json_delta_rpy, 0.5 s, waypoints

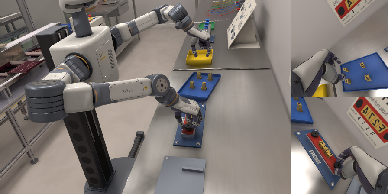R 523 -240 58, -2 1 -100, 91 41 -1, 19, tips 15 29 124, 24 64 125, 6 63 125, -10 43 56, -22 42 51. L 542 177 161, 0 0 -100, -100 0 0, 22, tips 15 -21 124, 15 -73 125, 6 -43 74, -10 -40 66, -21 -39 60. Base. Camera 639 -942 612, -30 81 -51, 95 27 -14

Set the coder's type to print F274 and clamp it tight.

{"right": {"position": {"x": -0.2, "y": -0.4, "z": 0.3}, "rotation": {"roll": -1.4, "pitch": 0.0, "yaw": -54.3}, "grip": 0.05, "thumb": {"thumb_x": 1.4, "thumb_y": 14.3, "thumb_z": -3.8}, "index": {"index_x": -0.6, "index_y": -7.3, "index_z": -2.1}, "middle": {"middle_x": 0.0, "middle_y": -7.7, "middle_z": -2.9}, "ring": {"ring_x": -0.1, "ring_y": 0.3, "ring_z": -0.1}, "little": {"little_x": 0.4, "little_y": 0.0, "little_z": -0.1}}, "left": {"position": {"x": -0.6, "y": -0.1, "z": -0.2}, "thumb": {"thumb_x": -0.1, "thumb_y": 0.7, "thumb_z": 0.0}, "index": {"index_x": -0.3, "index_y": -0.1, "index_z": 0.0}, "middle": {"middle_x": 0.4, "middle_y": 0.1, "middle_z": -0.3}, "ring": {"ring_x": 0.0, "ring_y": 0.0, "ring_z": -0.2}, "little": {"little_x": -0.6, "little_y": -0.1, "little_z": -0.6}}, "base": {"forward": 0.0, "left": 0.1, "turn_left": 0.0}}
